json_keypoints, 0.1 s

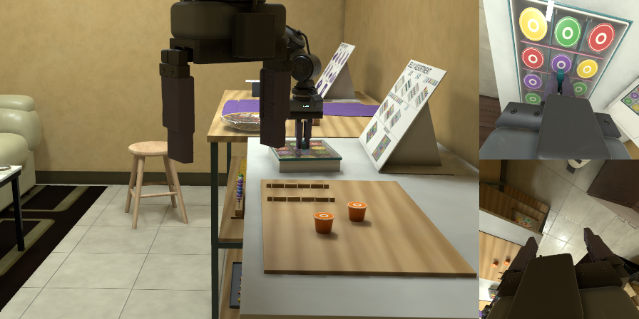R 578 -214 279, 0 0 -100, 0 -100 0, 94. L -128 542 55, 0 0 -100, 53 85 0, 11. Base. Camera 1000 -517 389, -78 58 -24, 60 80 1
{"right": {"points": [578.0, -214.0, 399.2, 578.0, -157.0, 279.2, 577.9, -271.0, 279.2]}, "left": {"points": [-127.4, 542.3, 175.2, -119.5, 555.7, 55.2, -136.0, 529.3, 55.2]}, "base": [0.0, 0.0, 0.000]}

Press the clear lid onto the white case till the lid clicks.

{"right": {"points": [578.0, -213.6, 398.8, 577.9, -156.5, 278.8, 577.9, -270.5, 278.8]}, "left": {"points": [-127.3, 542.3, 173.3, -122.3, 551.1, 53.3, -132.9, 534.1, 53.3]}, "base": [-0.1, -0.1, 0.000]}
